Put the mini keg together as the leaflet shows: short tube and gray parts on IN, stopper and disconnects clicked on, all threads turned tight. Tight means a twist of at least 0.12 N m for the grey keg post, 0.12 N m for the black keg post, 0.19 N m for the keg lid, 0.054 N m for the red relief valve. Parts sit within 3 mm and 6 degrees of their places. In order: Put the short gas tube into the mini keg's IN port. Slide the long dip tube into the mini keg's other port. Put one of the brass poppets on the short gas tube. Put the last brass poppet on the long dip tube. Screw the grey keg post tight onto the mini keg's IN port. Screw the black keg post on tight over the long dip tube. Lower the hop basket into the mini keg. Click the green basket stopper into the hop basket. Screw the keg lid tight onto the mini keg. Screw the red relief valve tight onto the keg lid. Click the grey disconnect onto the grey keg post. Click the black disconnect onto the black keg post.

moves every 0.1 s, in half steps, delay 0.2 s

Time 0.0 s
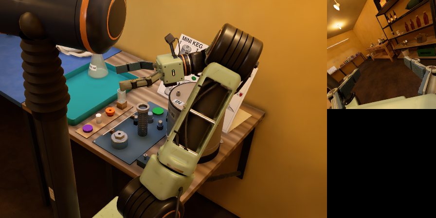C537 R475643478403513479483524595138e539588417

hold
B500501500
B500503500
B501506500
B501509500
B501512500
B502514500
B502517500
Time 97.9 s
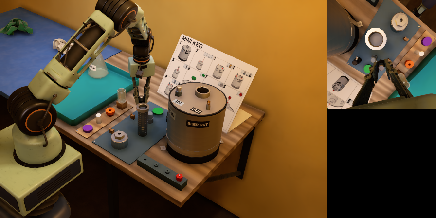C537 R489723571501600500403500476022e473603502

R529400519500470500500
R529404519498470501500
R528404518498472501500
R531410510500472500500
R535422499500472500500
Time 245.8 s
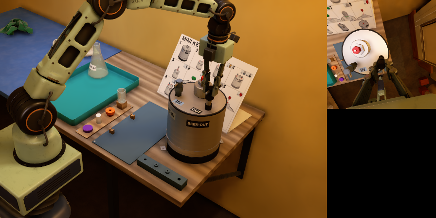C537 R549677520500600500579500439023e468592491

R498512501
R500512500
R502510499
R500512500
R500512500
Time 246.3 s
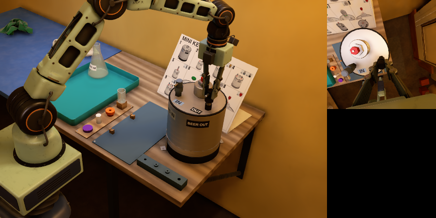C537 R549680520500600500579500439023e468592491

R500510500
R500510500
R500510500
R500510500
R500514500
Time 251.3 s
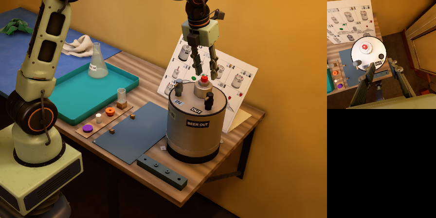C537 R543658517523597512578489438046e446576478

hold
hold
hold
hold
hold
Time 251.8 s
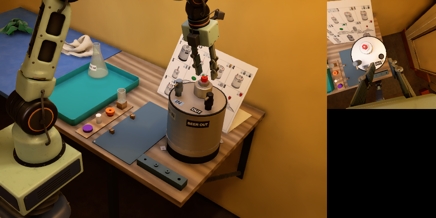C537 R543658517523597512578489438046e446576478

done
